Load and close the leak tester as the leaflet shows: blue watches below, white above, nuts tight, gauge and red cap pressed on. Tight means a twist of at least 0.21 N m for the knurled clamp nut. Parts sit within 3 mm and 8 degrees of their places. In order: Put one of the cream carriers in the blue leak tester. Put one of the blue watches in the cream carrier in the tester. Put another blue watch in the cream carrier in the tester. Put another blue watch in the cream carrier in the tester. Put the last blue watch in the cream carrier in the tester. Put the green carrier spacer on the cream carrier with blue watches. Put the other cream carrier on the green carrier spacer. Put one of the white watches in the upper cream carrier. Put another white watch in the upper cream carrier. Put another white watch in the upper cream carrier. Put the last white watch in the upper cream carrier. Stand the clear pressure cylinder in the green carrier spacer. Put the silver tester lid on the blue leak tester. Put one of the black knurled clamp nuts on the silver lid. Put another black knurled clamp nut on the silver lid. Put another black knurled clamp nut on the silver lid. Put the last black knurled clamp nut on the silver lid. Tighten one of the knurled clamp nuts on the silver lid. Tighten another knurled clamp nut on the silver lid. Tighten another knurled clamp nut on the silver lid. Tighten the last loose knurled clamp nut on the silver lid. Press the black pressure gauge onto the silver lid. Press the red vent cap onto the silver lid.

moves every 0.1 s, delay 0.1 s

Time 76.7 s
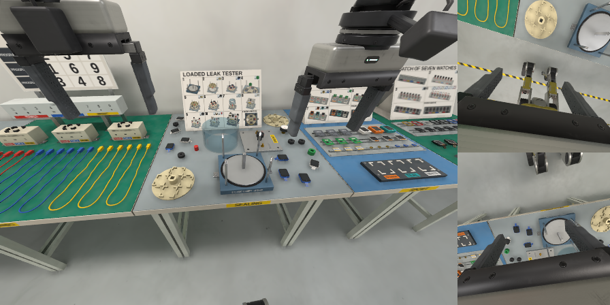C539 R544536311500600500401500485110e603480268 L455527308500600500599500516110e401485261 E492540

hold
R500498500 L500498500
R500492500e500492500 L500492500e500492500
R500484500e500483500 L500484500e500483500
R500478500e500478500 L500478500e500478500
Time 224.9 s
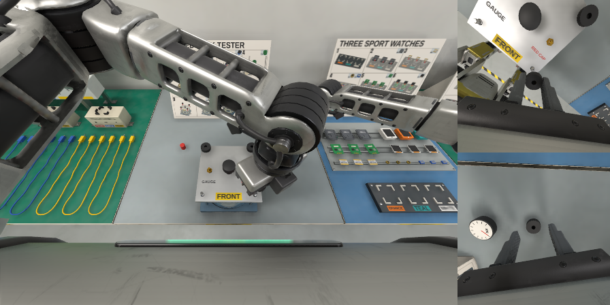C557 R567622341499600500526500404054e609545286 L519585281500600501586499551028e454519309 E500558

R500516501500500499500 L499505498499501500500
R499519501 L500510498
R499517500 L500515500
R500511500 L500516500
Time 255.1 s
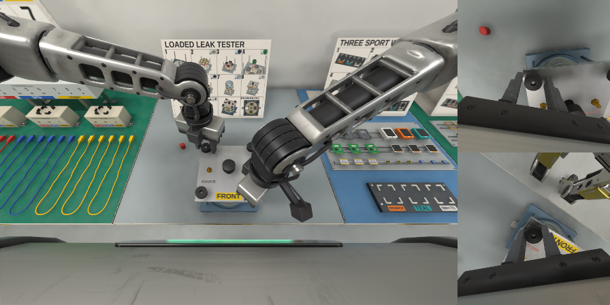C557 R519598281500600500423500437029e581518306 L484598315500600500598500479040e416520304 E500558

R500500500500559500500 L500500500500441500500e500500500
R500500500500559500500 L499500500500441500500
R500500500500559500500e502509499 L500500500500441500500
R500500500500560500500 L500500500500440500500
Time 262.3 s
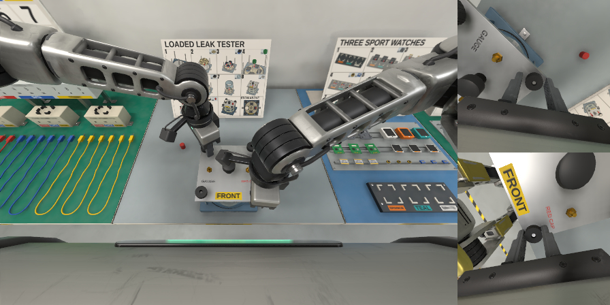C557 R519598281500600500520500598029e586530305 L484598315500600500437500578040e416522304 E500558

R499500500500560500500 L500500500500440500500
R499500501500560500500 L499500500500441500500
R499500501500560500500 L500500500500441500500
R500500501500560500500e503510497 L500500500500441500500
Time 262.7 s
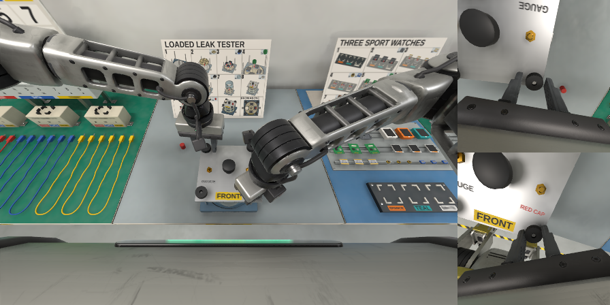C557 R519598281500600500589500545029e587536303 L484598316500600500400500499040e415522304 E500558

R500500500500560500500 L500500500500441500500
R500500499500560500500 L500500500500441500500e500499500
R499500499500558500500 L500500500500443500500
R499500500500538500500 L500500500500463500500
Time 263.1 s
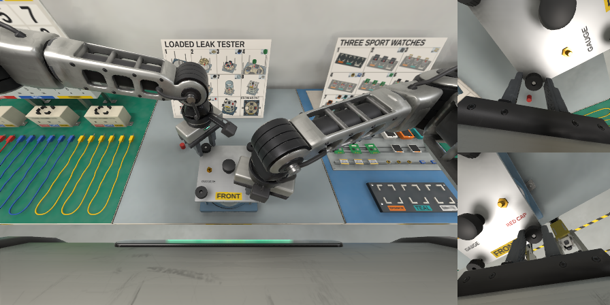C557 R519598281500600500591500459028e588541302 L484598315500600500438500421040e415523304 E500558

R500500501500515500500 L500501500500486500500
R500500501500504500500
L500500500
L500500500500501500477
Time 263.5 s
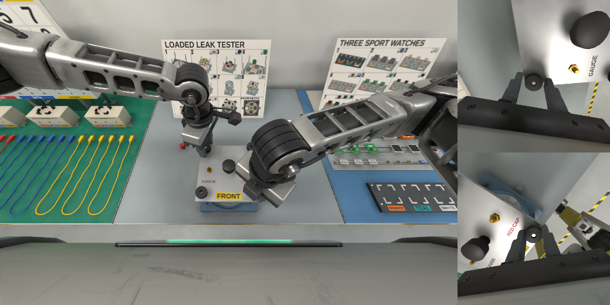C557 R519598281500600500572500431029e588544301 L484598316500600500468500405040e415524304 E500558

hold
hold
hold
L500500500500503500500
L500500500500522500500
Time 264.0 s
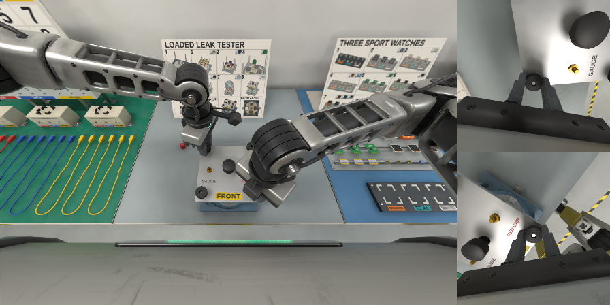C557 R519598281500600500572500431029e588544301 L484598316500600500468500405029e415524304 E500558

L500500500500545500500
L500500500500556500500
L500500500500558500500e500496500
L500500501500559500500
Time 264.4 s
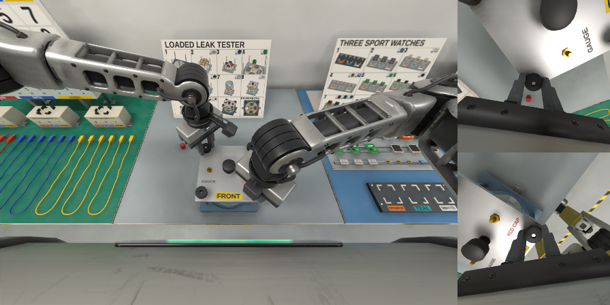C557 R519598281500600500572500431029e588544301 L484598315500600500424500436030e415524304 E500558

L500500501500558500500
L500500501500559500500
L500500500500556500500e501496500
L500500500500538500500
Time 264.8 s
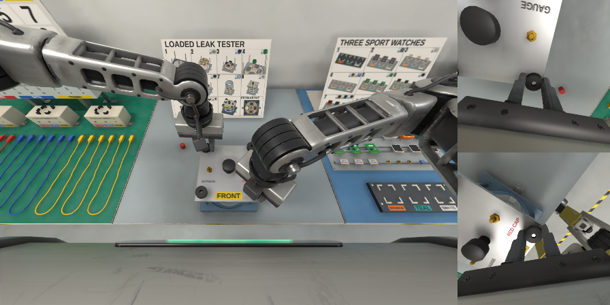C557 R519598281500600500572500431029e588544301 L484598316500600500401500517029e415523304 E500558

hold
hold
hold
R500500500500500500511 L501500500500500500512
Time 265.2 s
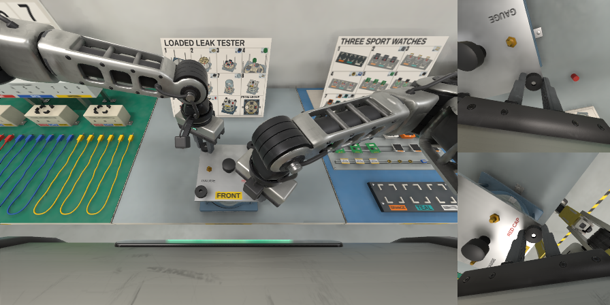C557 R519597281500600500572500431029e588543301 L483597316500600500412500548028e416521304 E500558

hold
L500500500
hold
R500497500 L500497500
R500491500 L500490500
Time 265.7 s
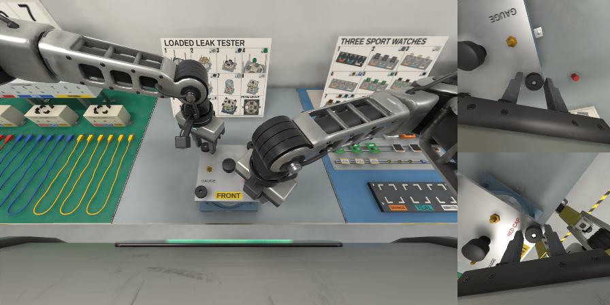C557 R519597281500600500572500431040e588543301 L484597316500600500412500548040e416521304 E500558

R501485503500501500500 L498485497500498500500
R504482508500504500500 L496484491500492500500
R511484517500508500500 L489487483500482500500
R521492530500512500500 L479494470500470500500
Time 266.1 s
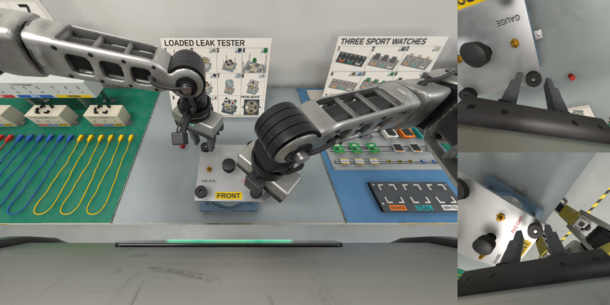C557 R519591282500600500570500429040e589540302 L483591314500600500410500543040e414518303 E500558

R523498539500516500500 L478499460500461500500
R513500544500518500500 L488500456500456500500
R498501546500518500500 L502500455500455500500e505499503
R483501544500518499500 L517500457499457500500e524499514
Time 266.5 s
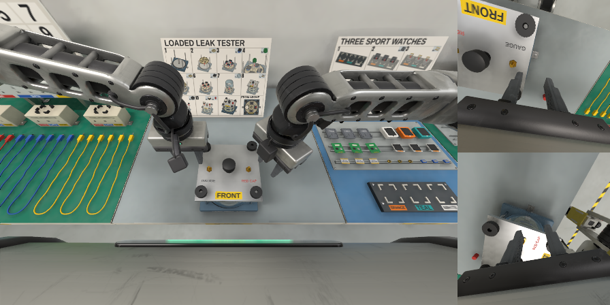C557 R527589298500600500552500415040e599537296 L476590298500600501400500490040e405517298 E500558

R477503538501516499500 L524502463499463500500e535503518
R482508526501511500500 L518506474499473500500
R491513514501506501500e490504504 L509510485500484500500
R496515505 L503513493500493499500
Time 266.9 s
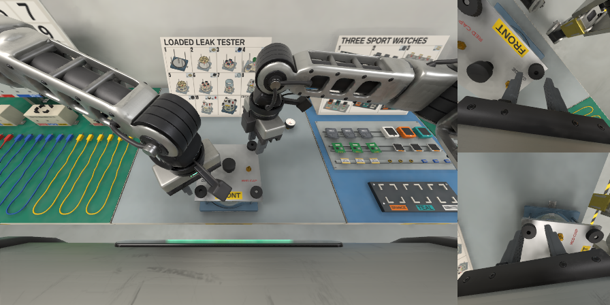C557 R520590314500600499532499405040e590537301 L483590282500600500420500440040e417517304 E500558

R499514501500500500500 L501513498
R499508500 L500508501
hold
hold
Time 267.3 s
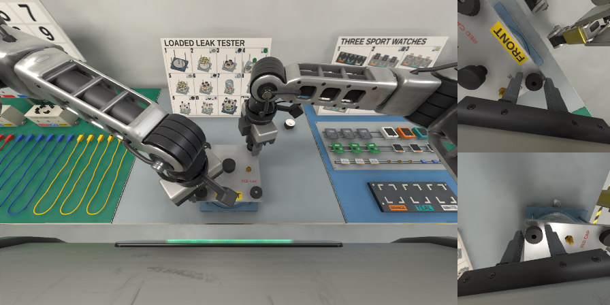C557 R519596316500600499530499405040e589540301 L484596280501600500424501435040e419522305 E500558

hold
hold
L500500500500500500477
hold
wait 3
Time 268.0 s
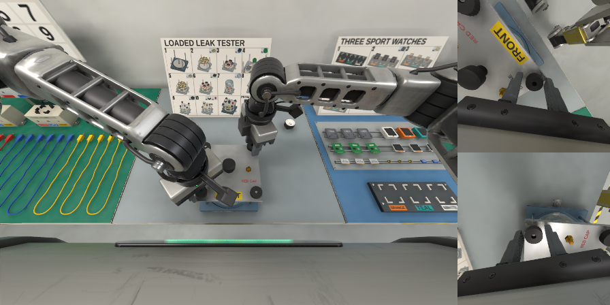C557 R519596316500600500530500405040e589540301 L484596281501600500424501436040e419522305 E500558

L501500501500500500500
R501500500500491500500 L500500500500509500500
R501499501501468500500 L500500500500532500500
R500498501501449500500 L499500500500552501500
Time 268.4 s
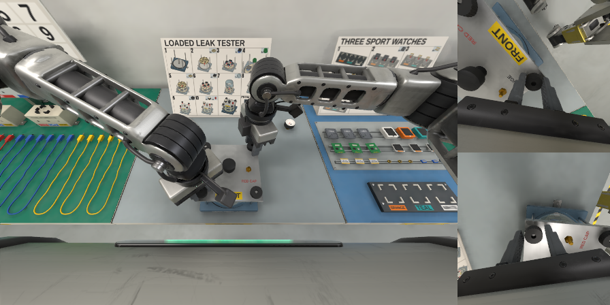C557 R519596316500600500535500406040e589540301 L484596280500600500420500440029e419522305 E500558

R500499500500442500500 L500500500500558501500e503489502
R500500500500440500500 L500500500500559501500
R500500500500440500500 L500500500500559501500
R500500500500441499500 L500500500500559501500e503490501
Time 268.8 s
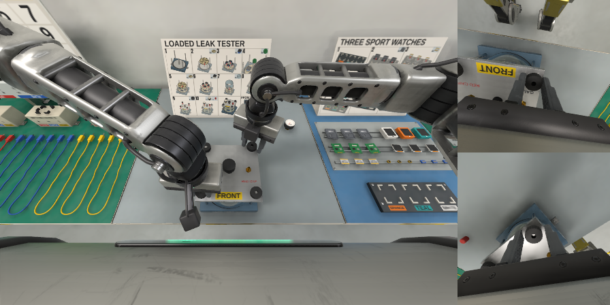C557 R519596316500600500593500463040e590537302 L484596280500600500402500518029e420519305 E500558

R500500500500441500500 L500500500500560501500
R500500500500441500500 L500500500500560501500
R500500500500441500500e500492501 L500500500500559500500e506490499
R500500500500441500500 L500500500500559500500
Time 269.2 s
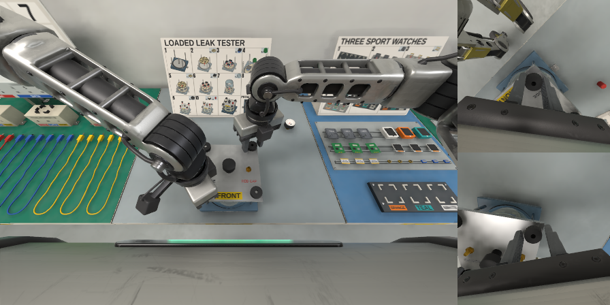C557 R519596316500600500587500549040e589535302 L484596280500600500453500588029e421515305 E500558

R500500500500441500500 L500500500500560500500
R500500500500441500500 L500500500499560500500
R500499500500440500500 L500500500499559500500e506491499
R500500500500440499500 L500500499500559500500
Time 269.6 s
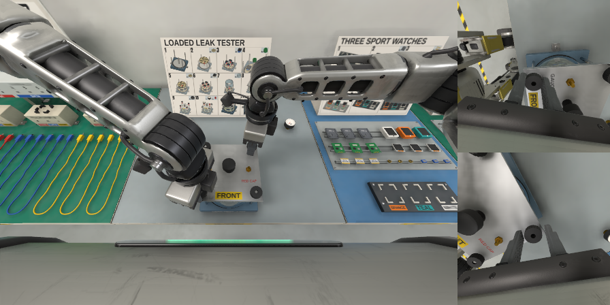C557 R519595316500600500516500599040e589532303 L484596281500600500540500592029e422511305 E500558

R500500500500441499500 L500500499500559500500
R500500500500441500500 L500500499499559500500
R500500500500441500500e500493500 L500500499499560501500e506491500
R501500500500441500500 L500500499500560501500
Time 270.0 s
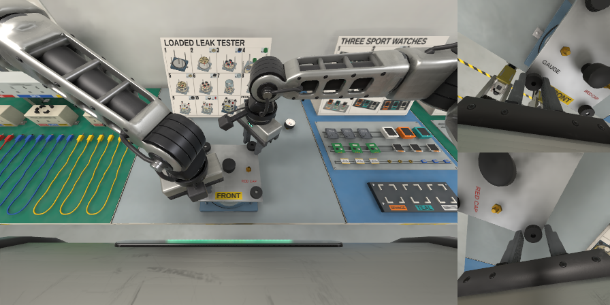C557 R519595316500600501432500574040e589531303 L484596281500600500596500526029e424508305 E500558

R500500500499441500500 L500500499500559500500
R500500499499441499500 L500500499499559501500
R500499500500441499500 L500500499499559501500e507491499
R500500500500440500500 L499500499500559500500
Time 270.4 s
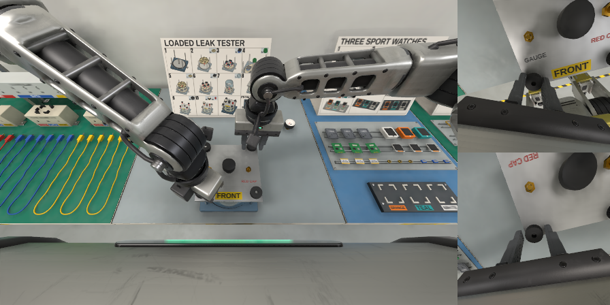C557 R519596316500600500400500493040e589529303 L484596280500600500580500441029e426505305 E500558

R500500500500440500500 L499500499500560500500
R500500500500450500478 L499500499500550500511
R500500499500473500500 L499500500500527501500
hold
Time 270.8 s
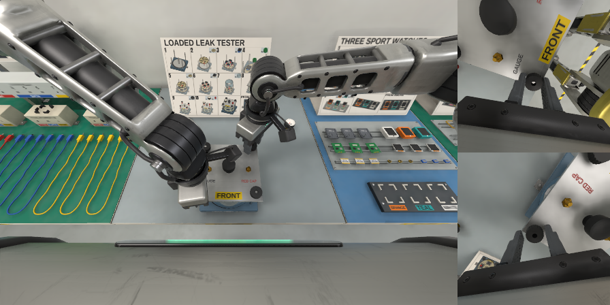C557 R519595316500600500439500421035e589527303 L484596280500600500509500400033e427502304 E500558

L501500501500501500500
R501500501500510500500e500496500 L501500500500490500500
R501500501500533500500 L500500500500467500500
R501500501500552499500 L500500500500449500500e497503500
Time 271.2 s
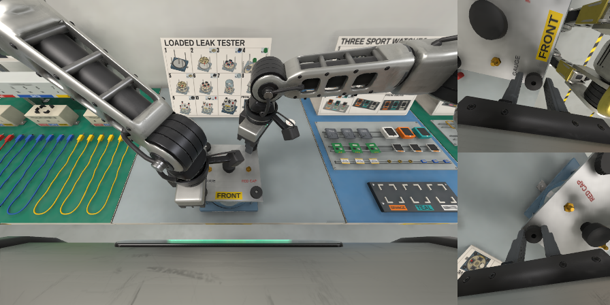C557 R519596316500600500441500420028e589527303 L484596280499600500507500400040e428503304 E500558

R501500501500559500500 L500500501500442500500
R501500501501560500500 L500499500501441500500
R501500501501561500500 L500500500501440500500
R501500501500561500500 L500500500500440500500e498506500
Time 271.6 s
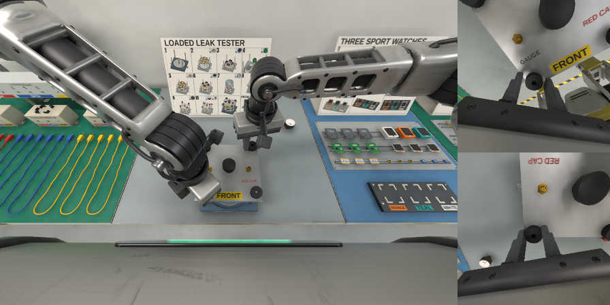C557 R519596316500600500401500489028e589529303 L484596280500600500578500438040e426505305 E500558

R501500501500560500500e499502500 L501500500500441500500
R501500501501560500500 L501500500500441500500
R501500501500560500500 L500500500501441500500
R501500501500560500500 L500500500501441500500
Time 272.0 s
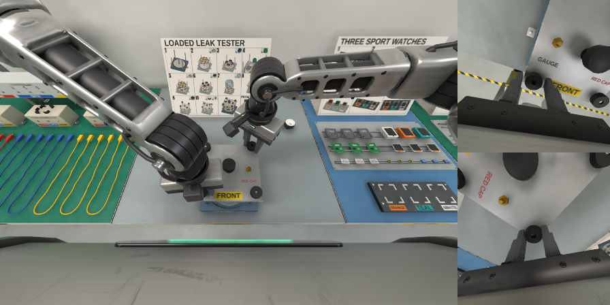C557 R519596316500600500430500571028e589530303 L484596280499600499597501523040e425508305 E500558

R501500501501559500500 L500500500500441500500e496506500
R501500501500560500500 L500500500500440499500
R501500501500560500500e499502500 L500500500501440500500
R501500501501559500500 L500501500501441500500
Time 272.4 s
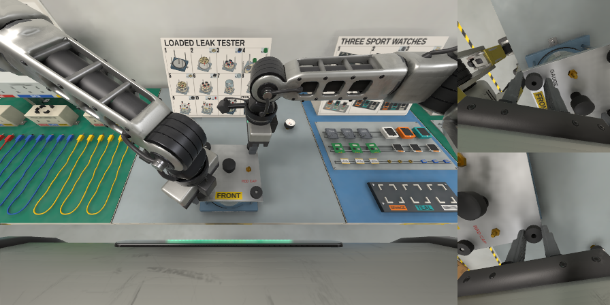C557 R519596316500600500512500599028e589533303 L484596280500600500542500591040e423511305 E500558

R501500500501559500500 L501500500500441500500e499508500
R501500500500560500500 L500500500500441500500
R501500500500560500500 L500500500500441500500
R501500500500559500500 L500500500500441500500e496506500
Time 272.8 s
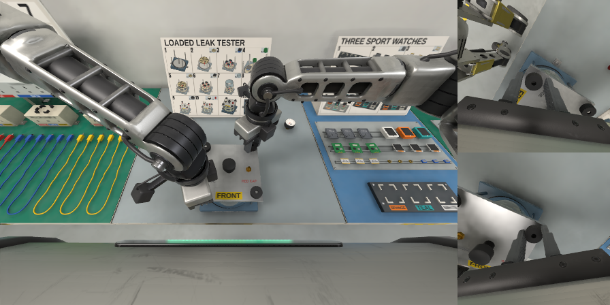C557 R519596316500600500585500552028e589534302 L484596280500600500456500590040e421514305 E500558

R501500500500559500500 L500500500500441500500
R501500500500560500500 L501500500501441500500
R501500500500560500500 L501500500501441501500e500508501
R501500500500559500500e501504499 L500500500500441500500
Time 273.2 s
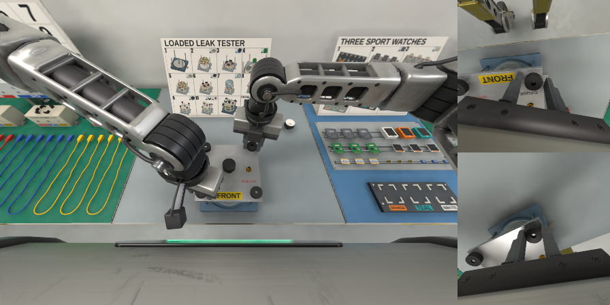C557 R519596316500600500594500465028e590537302 L484596280500600500402500521040e420519305 E500558

R501500500500559500500 L500500500500440500500
R501500500500550500512 L500500500500450500478
R501500500500527500500 L500500500500473500500
R500500500 L500500500500492500500
